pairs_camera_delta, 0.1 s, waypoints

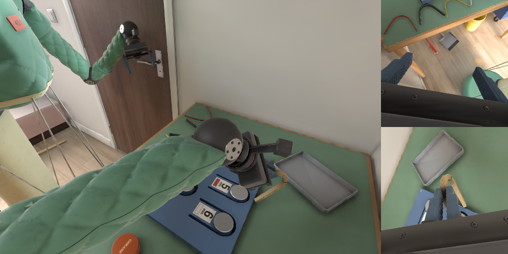R 194 107 460, 70 39 59, 4 81 -58, 8. L -236 -287 922, 33 93 -13, -93 30 -20, 110. Camera 500, -1 -81 -59

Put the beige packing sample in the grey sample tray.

R: position x=+16 y=-8 z=+3 rotation rx=-0.3 ry=-0.6 rz=-0.2 grip=-8 | L: position x=+0 y=+0 z=+0 rotation rx=-0.1 ry=+0.1 rz=-0.1
